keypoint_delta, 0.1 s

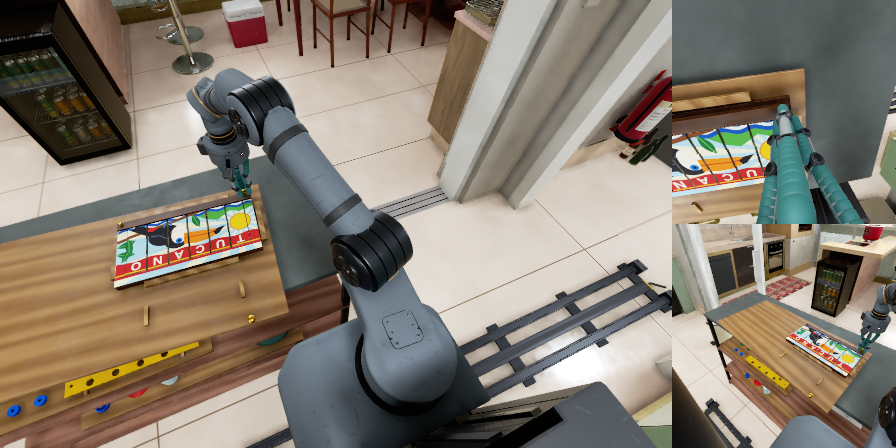R -272 704 606, 0 100 1, 59 0 81, 14. Base. Camera 767, 0 82 57, 100 0 0

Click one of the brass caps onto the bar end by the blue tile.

R500502500505500505497500493 B500500500
